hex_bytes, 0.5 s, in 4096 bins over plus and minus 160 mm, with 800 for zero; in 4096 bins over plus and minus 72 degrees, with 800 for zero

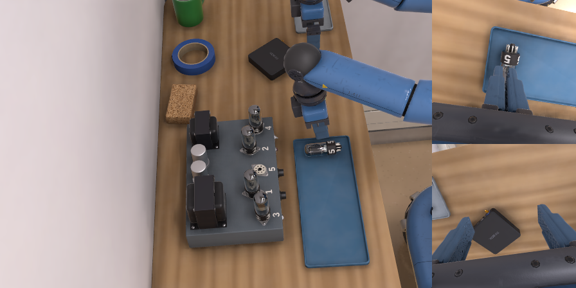R 104 1100 1177, 0 100 0, 2 0 -100, 94. L 104 1142 918, 17 98 0, 1 0 -100, 7. Camera 1217, -9 78 62, 99 11 0

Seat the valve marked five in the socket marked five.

8018008008008008000008AA7FD871800800800E8C
